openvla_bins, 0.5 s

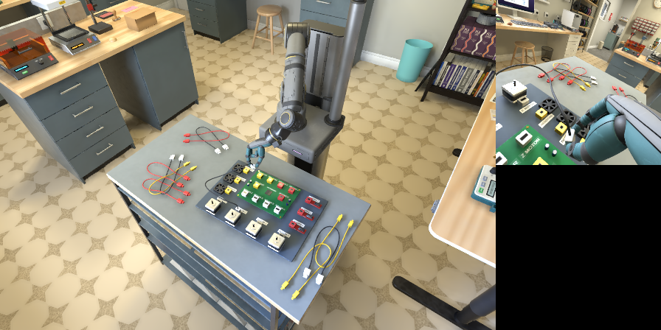R 21 -3 1089, -12 90 41, -88 -29 37, 4, tips 8 28 104, 14 53 106, 5 37 53. Base. Camera 1758, -5 -68 -73

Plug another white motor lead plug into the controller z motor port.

138 114 143 194 130 92 0 128 122 129 127 134 130 128 127 129 128 128 128
